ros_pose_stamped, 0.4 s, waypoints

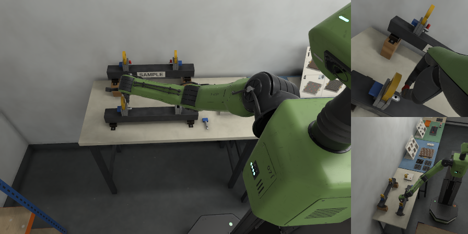R 496 -618 170, 10 -2 -99, -3 -100 2, 1, tips 15 34 124, 16 56 126, 7 45 63, -10 43 56. Base. Camera 328 205 1006, -6 -64 -77, -100 7 2
pose: {position: {x: 0.4964, y: -0.6177, z: 0.1705}, orientation: {x: 0.999, y: -0.014, z: 0.050, w: 0.011}}
gripper: {position: 0.0014}
thumb: {thumb_x: 0.0154, thumb_y: 0.0344, thumb_z: 0.1240}
index: {index_x: 0.0159, index_y: 0.0563, index_z: 0.1260}
middle: {middle_x: 0.0067, middle_y: 0.0453, middle_z: 0.0625}
ring: {ring_x: -0.0099, ring_y: 0.0429, ring_z: 0.0556}
base: {forward: 0.0000, left: 0.0000, turn_left: 0.000}

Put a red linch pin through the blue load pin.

pose: {position: {x: 0.4963, y: -0.6180, z: 0.1532}, orientation: {x: 0.998, y: -0.011, z: 0.063, w: 0.010}}
gripper: {position: 0.0000}
thumb: {thumb_x: 0.0174, thumb_y: 0.0474, thumb_z: 0.1200}
index: {index_x: 0.0189, index_y: 0.0423, index_z: 0.1210}
middle: {middle_x: 0.0066, middle_y: 0.0450, middle_z: 0.0633}
ring: {ring_x: -0.0098, ring_y: 0.0421, ring_z: 0.0561}
base: {forward: 0.0001, left: 0.0000, turn_left: 0.000}
